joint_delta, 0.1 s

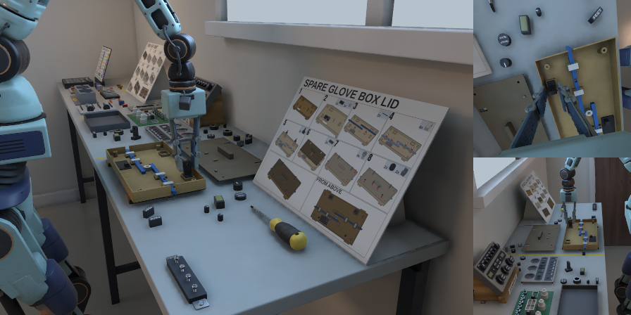R joints 14 30 -10 121 9 30 61, 409 -155 63, 0 0 -100, -100 2 0, 28. Torso joints 418. Base. Camera 87 -1110 422, 41 85 -33, 90 -44 -1

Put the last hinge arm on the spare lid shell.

R494480495501494518502500
